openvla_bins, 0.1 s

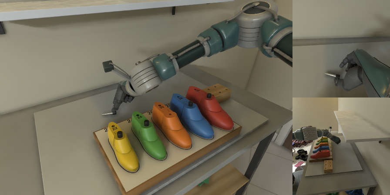R -115 27 653, -49 74 46, -5 -55 83, 18, tips 15 24 124, 15 70 125, 6 43 74, -9 41 66, -21 39 59. Base. Camera 1226, -1 -84 -54

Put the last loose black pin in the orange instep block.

128 133 130 130 125 126 38 128 131 128 127 127 128 128 128 128 128 128 128 128 128 128 128 128 128
